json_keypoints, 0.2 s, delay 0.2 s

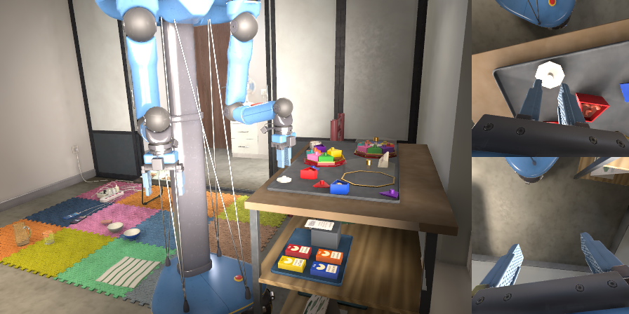R 407 -276 918, 0 0 -100, 60 80 0, 94. L 346 239 898, 0 0 -100, -21 98 0, 28. Base. Camera 1386 -583 1268, -84 49 -25, 51 86 -5
{"right": {"points": [406.6, -276.6, 1037.6, 372.4, -322.1, 917.5, 440.6, -230.8, 917.6]}, "left": {"points": [345.5, 239.3, 1017.9, 340.5, 262.8, 897.9, 350.7, 215.7, 898.0]}, "base": [0.0, 0.0, 0.000]}

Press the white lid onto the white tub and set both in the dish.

{"right": {"points": [405.4, -273.3, 1037.7, 371.2, -319.0, 917.7, 439.4, -227.6, 917.7]}, "left": {"points": [343.4, 241.5, 1017.7, 338.6, 264.9, 897.7, 348.7, 217.8, 897.8]}, "base": [0.1, -0.1, 0.000]}
